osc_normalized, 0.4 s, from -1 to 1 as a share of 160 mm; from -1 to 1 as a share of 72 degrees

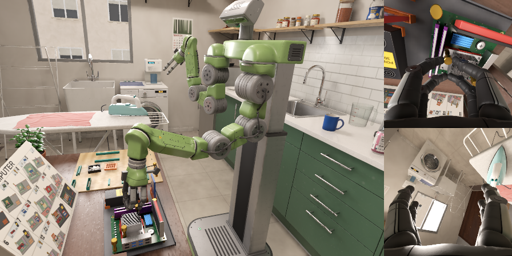R 223 -631 1238, 24 -75 -62, 74 56 -39, 126, tips 18 -74 147, 18 74 147, -18 74 147, -18 -74 147. L 564 290 839, 14 11 -98, -29 95 6, 13, tips 19 14 147, 18 -14 146, -18 -6 144, -18 6 143. Base. Camera 578 986 1381, -28 -90 -34, -96 29 4

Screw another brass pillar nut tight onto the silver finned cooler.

[0.000, 0.000, 0.000, 0.000, 0.000, 0.000, -1.00, 0.000, 0.000, 0.000, 0.000, 0.000, 0.000, 0.000, 0.000, 0.000, 0.000, 0.000, 0.000, -0.021, -0.087, 0.000, -0.006, 0.000, -0.678, 1.00, 0.000, 0.000, 0.000, 0.000, 0.000, 0.000, 0.000, 0.000, 0.000, 0.000, 0.000, 0.000, 0.000, 0.000, 0.000]
